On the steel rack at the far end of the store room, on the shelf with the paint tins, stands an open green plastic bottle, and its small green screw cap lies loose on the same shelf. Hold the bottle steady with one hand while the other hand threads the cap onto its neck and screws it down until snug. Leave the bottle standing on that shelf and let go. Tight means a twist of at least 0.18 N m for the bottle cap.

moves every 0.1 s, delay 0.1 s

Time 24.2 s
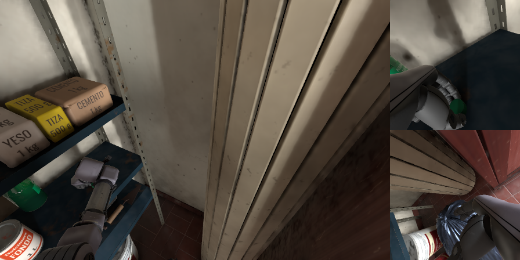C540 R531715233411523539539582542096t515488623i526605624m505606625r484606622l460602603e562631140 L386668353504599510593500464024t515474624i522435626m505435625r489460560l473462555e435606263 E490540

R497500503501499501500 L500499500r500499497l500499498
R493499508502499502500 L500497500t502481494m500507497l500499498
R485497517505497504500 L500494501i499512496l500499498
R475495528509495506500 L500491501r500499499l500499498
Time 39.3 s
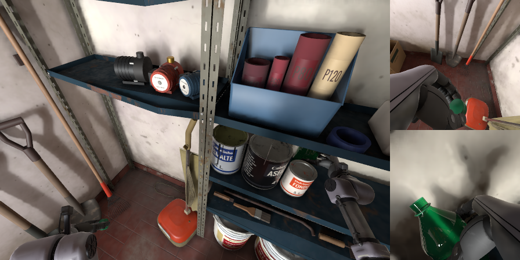C540 R632648378446534577582500558096t515489623i526603625m505604625r484604622l462595607e607629250 L424646301548570553586452484024t515474624i522436625m505435625r488457556l472460551e451654217 E490540

R498500503l499506497
R496500506
R494500508
R494499507
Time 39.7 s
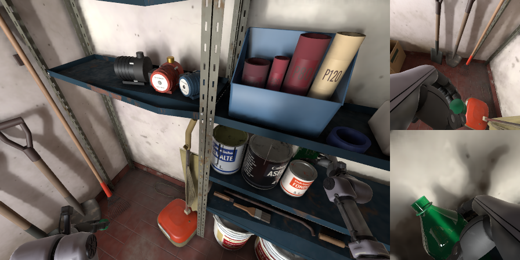C540 R630648380446534577582500558096t515490624i526604625m505604625r484604622l461598605e605629252 L424646301548570553586452484024t515474624i522436625m505435625r488457556l472460551e451654217 E490540

R497500504
hold
hold
Rt500503501i500497501m500499500r500499500l500498501
Rt500507501i499493501m500495500r500495500l501495502
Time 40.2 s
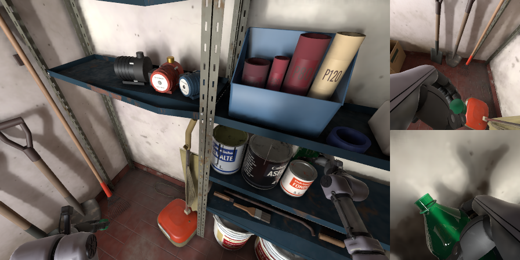C540 R630648381446534577582500558096t515490624i526604625m505604625r484604622l461598605e604629254 L424646301548570553586452484024t515474624i522436625m505435625r488457556l472460551e451654217 E490540

Ri499493501
Rm500495500r500495500l501496502
Rt500503500i500496500m500495500r500495500l501496501
Rt500503500m500495500r500495500l501495501
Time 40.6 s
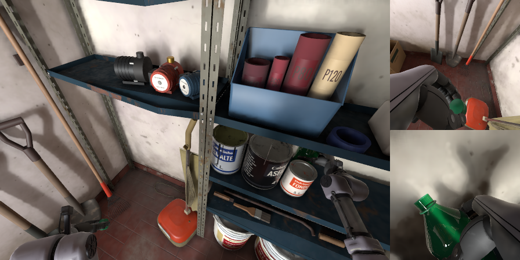C540 R630648381446534577582500558086t515497625i525596626m505599625r485599622l463590609e604629254 L424646301548570553586452484024t515474624i522436625m505435625r488457556l472460551e451654217 E490540

Rt500504500i500499500m500495500r500495500
Rt500499500i500502500m500495500r500495500l501495500
Rt500504501i500498500m500499500r500495500l499503499
Rt500520501i499490501m500496500
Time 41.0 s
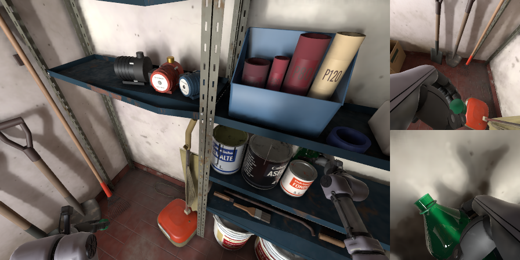C540 R630648381446534577582500558084t516496624i525596626m505594625r485593622l464585609e604629254 L424646301548570553586452484024t515474624i522436625m505435625r488457556l472460551e451654217 E490540

Rt501536499i499483501m500494500r500496500l499505500
Rt501540497i499482500m500490499r500494500l500501500
Ri499480500m500488500l500499501
Rt501535497m500488499l500498501
